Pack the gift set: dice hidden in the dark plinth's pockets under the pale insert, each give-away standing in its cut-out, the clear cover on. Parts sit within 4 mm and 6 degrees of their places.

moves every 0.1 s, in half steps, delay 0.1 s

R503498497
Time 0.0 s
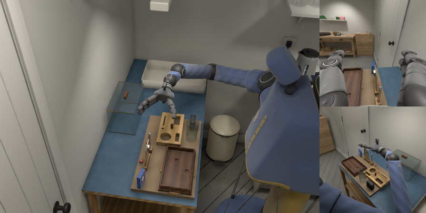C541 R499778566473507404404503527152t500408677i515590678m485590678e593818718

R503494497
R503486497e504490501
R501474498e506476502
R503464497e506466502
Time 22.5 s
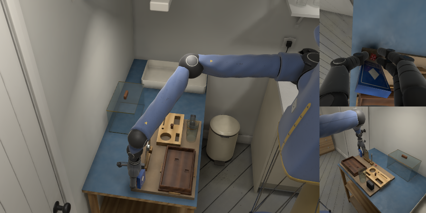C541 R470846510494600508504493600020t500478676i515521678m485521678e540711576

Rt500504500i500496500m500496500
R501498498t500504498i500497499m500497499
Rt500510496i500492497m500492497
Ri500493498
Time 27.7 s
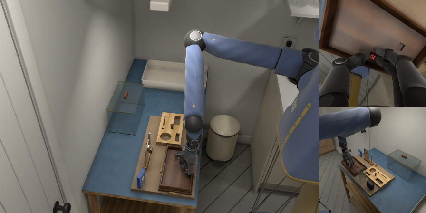C541 R539843528492600505476493597018t500480677i515518677m485521678e547701614

hold
Rt500498500
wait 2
R495482506500498503500
R483468520500492503500
R464460543500484503500i500501500
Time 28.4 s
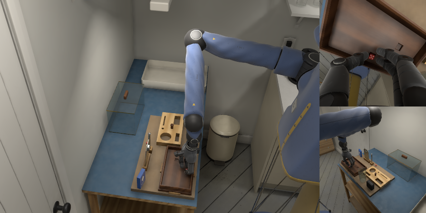C541 R538842528492600505475493597020t500477676i515519677m485521678e547700615

R445462561500476506500
R436464572499472507500e536460575
R433464575499470507500t500501500e538460572
R433462575499470507500i500501500
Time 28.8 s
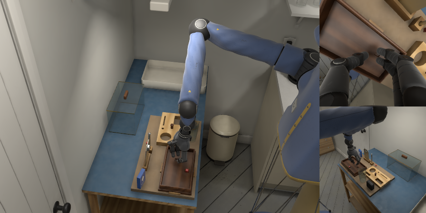C541 R527834541487599504460492591020t500477676i515520677m485521678e553691627

R435462573499470507500
R433460575499468507500
R435462573499470507500
R432464576499470507500
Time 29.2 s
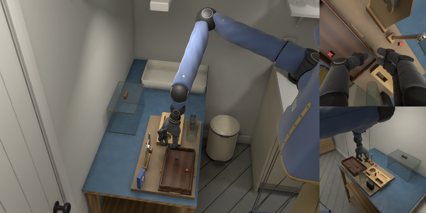C541 R513827557482598499441490580020t500478676i515520678m485521678e562684642

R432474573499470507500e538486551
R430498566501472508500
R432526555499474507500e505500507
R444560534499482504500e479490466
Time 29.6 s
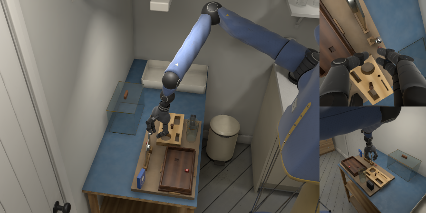C541 R495823574478597494424486563020t500478676i515521678m485521678e570681653

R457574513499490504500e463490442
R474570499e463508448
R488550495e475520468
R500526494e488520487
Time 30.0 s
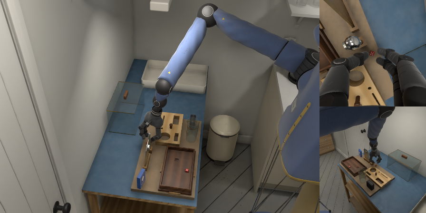C541 R487838578477597492420486558020t500478676i515521678m485521678e564679643

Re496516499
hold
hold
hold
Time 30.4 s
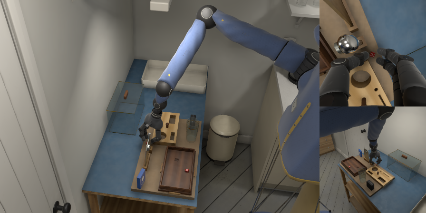C541 R487840578476597491420485558020t500478676i515521678m485521678e563681642

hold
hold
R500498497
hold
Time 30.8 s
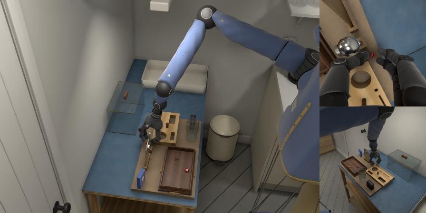C541 R486840577476597491420485558020t500478676i515521678m485521678e563681642

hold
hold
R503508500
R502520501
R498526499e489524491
